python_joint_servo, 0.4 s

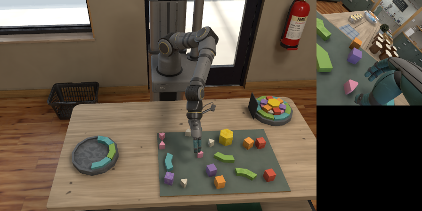R joints -49 59 -63 85 76 33 -26, 638 78 71, 5 6 -100, 99 -15 4, 39, tips 12 14 105, 20 65 105, 6 65 106. Torso joints 561. Base. Camera 1418 -102 974, -75 2 -66, 4 100 -1
arm.servo_j([-0.853, 1.030, -1.092, 1.488, 1.328, 0.578, -0.462])
arm.gripper.move(0.039)
arm.move_thumb(0.012, 0.014, 0.105)
arm.move_index(0.020, 0.065, 0.105)
arm.move_middle(0.006, 0.065, 0.106)
torso.move(0.561)
base.move(0.000, 0.000, 0.000)

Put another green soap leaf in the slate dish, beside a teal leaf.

arm.servo_j([-0.959, 1.260, -1.221, 1.169, 1.144, 0.672, 0.006])
arm.gripper.move(0.040)
